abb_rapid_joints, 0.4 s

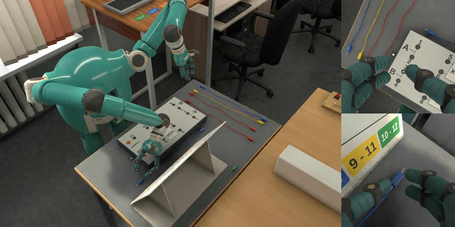R joints 132 -3 -120 65 -84 92 26, 515 34 42, 45 -65 -61, -58 -73 36, 16, tips 0 -17 145, 12 16 146, -12 16 146. L joints 55 134 -8 127 -57 96 -11, 297 393 280, 8 29 -95, 69 -71 -16, 17, tips 0 18 146, 12 -17 147, -12 -17 147. Torso joints 432. Base. Camera 1216 -145 1109, -64 30 -71, 47 88 -5
T_ROB_R: MoveAbsJ [132.1,-3.2,-119.9,65.1,-83.9,92.4,26.0], vmax, fine, tool0;
T_ROB_R: g_MoveTo 16.1;
T_ROB_R: Set_thumb [0.0,-17.0,145.0];
T_ROB_R: Set_index [11.5,16.2,146.4];
T_ROB_R: Set_middle [-11.5,16.2,146.4];
T_ROB_L: MoveAbsJ [55.2,133.8,-8.3,127.5,-57.3,96.3,-11.1], vmax, fine, tool0;
T_ROB_L: g_MoveTo 17.1;
T_ROB_L: Set_thumb [0.0,17.6,145.8];
T_ROB_L: Set_index [11.5,-16.5,146.9];
T_ROB_L: Set_middle [-11.5,-16.5,146.9];
Set_torso [432.1];
Set_base [0.0,0.0,0.0];

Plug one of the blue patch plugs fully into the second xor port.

T_ROB_R: MoveAbsJ [129.0,-3.4,-121.9,63.1,-85.4,90.9,24.8], vmax, fine, tool0;
T_ROB_R: g_MoveTo 16.5;
T_ROB_R: Set_thumb [0.0,-17.3,145.1];
T_ROB_R: Set_index [11.5,16.5,146.3];
T_ROB_R: Set_middle [-11.5,16.4,146.3];
T_ROB_L: g_MoveTo 17.0;
T_ROB_L: Set_thumb [0.0,17.2,146.1];
T_ROB_L: Set_index [11.5,-16.3,147.0];
T_ROB_L: Set_middle [-11.5,-16.3,147.0];
Set_base [0.1,-0.1,0.0];
